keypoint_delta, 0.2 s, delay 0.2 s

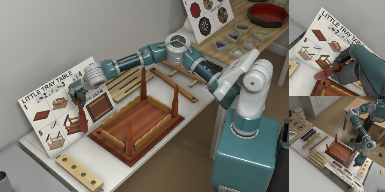R -262 1041 1128, 0 100 0, -75 0 66, 13, tips 15 32 125, 21 59 126, 4 59 125, -10 40 66, -21 39 60. Base. Camera 1308, 0 66 75, 100 -1 0

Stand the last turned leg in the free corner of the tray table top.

R544502554492499508511499491t500509497i500496499m500496498r499500500l501500500 B500500500
